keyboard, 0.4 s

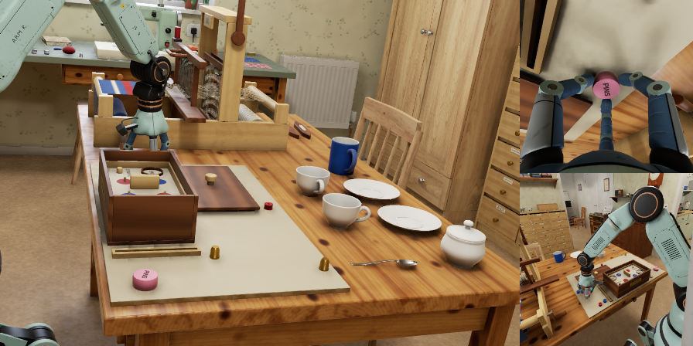R -229 494 1468, 2 99 11, -38 -10 92, 43, tips 0 -29 146, 26 15 147, -26 16 146. Base. Camera 524, 4 31 95, 99 -12 0

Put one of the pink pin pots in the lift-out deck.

> x22 thumb 0 18 -7 index -22 -13 -11 middle 22 -13 -11
